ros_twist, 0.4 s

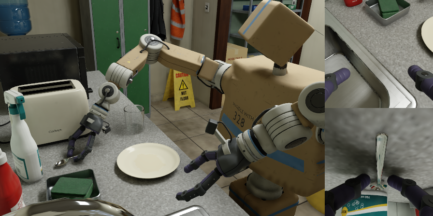R 625 -246 17, 64 25 -73, -36 93 0, 21, tips 0 -19 146, 0 19 147. L 448 162 141, 57 -49 -66, -64 -77 1, 76, tips 0 46 146, 0 -46 146. Camera 719 584 531, -41 -82 -40, -90 44 1

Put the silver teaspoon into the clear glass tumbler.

right_twist: {linear: {x: -0.001, y: 0.001, z: -0.006}, angular: {x: 0.00, y: 0.00, z: 0.00}}
right_gripper: {position: 0.021}
right_thumb: {thumb_x: 0.000, thumb_y: 0.000, thumb_z: 0.000}
right_index: {index_x: 0.000, index_y: 0.000, index_z: 0.000}
left_twist: {linear: {x: 0.000, y: 0.000, z: 0.000}, angular: {x: 0.00, y: 0.00, z: 0.00}}
left_gripper: {position: 0.076}
left_thumb: {thumb_x: 0.000, thumb_y: 0.000, thumb_z: 0.000}
left_index: {index_x: 0.000, index_y: 0.000, index_z: 0.000}
